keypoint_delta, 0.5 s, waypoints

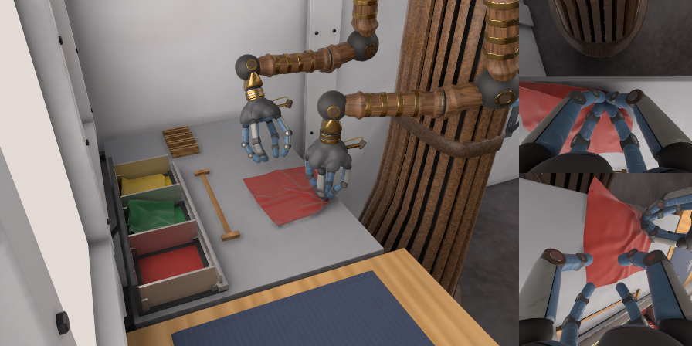R 20 715 1220, 23 85 -47, -39 -36 -85, 70, tips 0 -45 179, 44 0 179, 0 44 179, -44 0 179. L 183 774 1087, 0 100 0, 91 0 -41, 5, tips 0 13 179, 13 0 179, 1 -12 178, -12 -1 178. Base. Camera 794, -1 54 84, 100 2 0

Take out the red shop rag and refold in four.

R499510500501502501497497494t500499500i502500500m500502500r498500500 L500494494561500472441501526t500524500i529499499m498461499r462502499 B500500500
